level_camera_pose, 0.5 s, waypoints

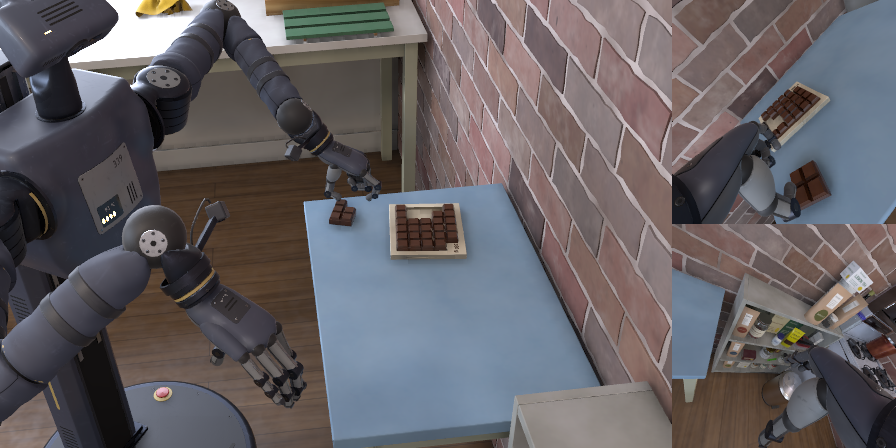R -132 751 704, 0 100 0, 90 0 -43, 96, tips 15 -12 123, 21 106 124, 4 106 125, -13 107 122, -28 104 102. L -3 979 1397, 8 100 -2, -98 8 20, 33, tips 16 -14 109, 15 -80 110, 6 -44 74, -10 -40 66, -22 -39 60. Camera 1022, -3 60 80, 100 4 0
R467688426500600500590500457096t500500500i500500500m500500500r500500500l500500500 L499745599508600498402508520033t500500500i500500500m500500500r500500500l500500500

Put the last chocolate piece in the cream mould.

L494749600508600497403508523034t499500500
